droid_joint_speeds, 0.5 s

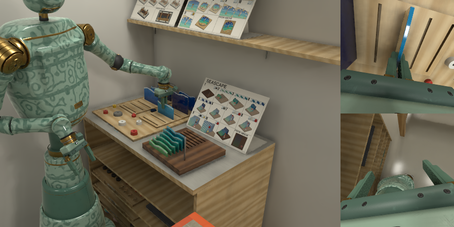R joints -30 7 -25 122 -1 -76 50, 249 -142 924, 49 -1 -87, -1 -100 0, 110. L joints 6 50 -5 79 82 -100 -5, 355 530 955, 1 0 -100, -50 -87 0, 6. Torso joints 530. Base. Camera 1010 -1096 1707, -32 85 -41, 93 36 1

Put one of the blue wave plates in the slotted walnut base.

[0.00, 0.00, 0.00, 0.00, 0.00, 0.00, 0.00, 0.00, 0.02, 0.04, 0.02, 0.16, 0.11, -0.18, 0.19, 1.00, 0.001, 0.000, 0.000, 0.000]
